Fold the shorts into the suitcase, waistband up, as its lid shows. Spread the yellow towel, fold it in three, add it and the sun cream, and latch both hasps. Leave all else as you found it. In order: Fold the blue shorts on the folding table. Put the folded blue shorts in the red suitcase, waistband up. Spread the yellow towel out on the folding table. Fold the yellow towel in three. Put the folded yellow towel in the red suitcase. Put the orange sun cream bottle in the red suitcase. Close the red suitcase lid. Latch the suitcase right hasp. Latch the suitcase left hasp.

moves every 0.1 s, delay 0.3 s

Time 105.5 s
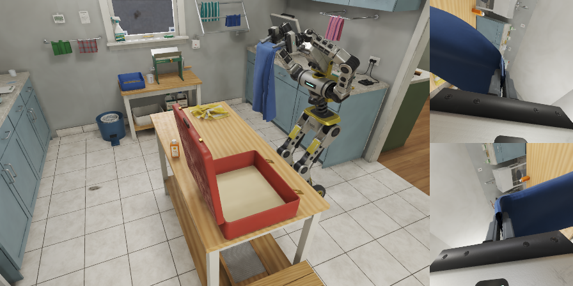C534 R569598675422531446529595512007e608621766 L581598647406530484471405488007e685614618

L500499500
hold
hold
hold
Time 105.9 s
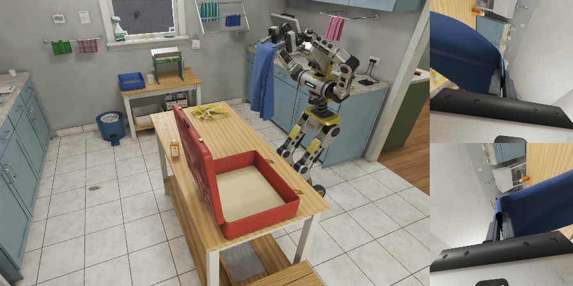C534 R569599675422531446529595512007e608621766 L581598647406530484471405488007e684614618

hold
hold
hold
hold
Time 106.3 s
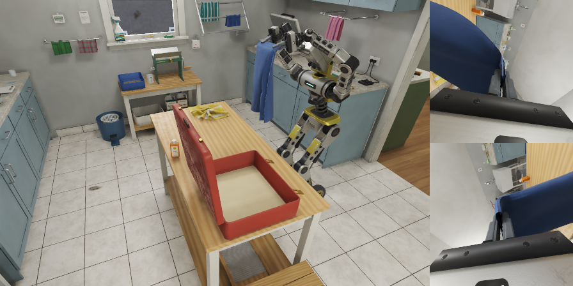C534 R569599675422531446529595512007e608621766 L581598647406530484471405488007e684614618

hold
R500499500
hold
hold
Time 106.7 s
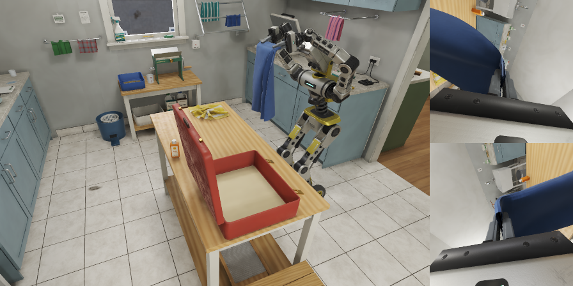C534 R569599675422531446529595512007e608621766 L581598647406530484471405488007e684614618

hold
hold
hold
hold
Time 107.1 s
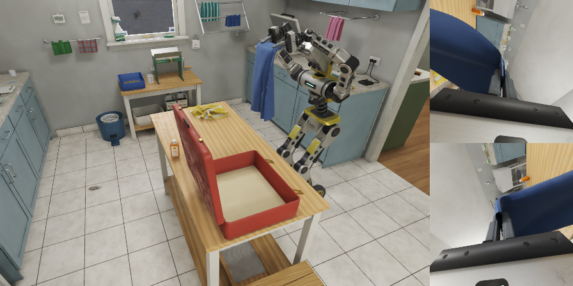C534 R569598675422531446529595512007e608621765 L581598647406530484471405488007e684614618

hold
hold
hold
hold
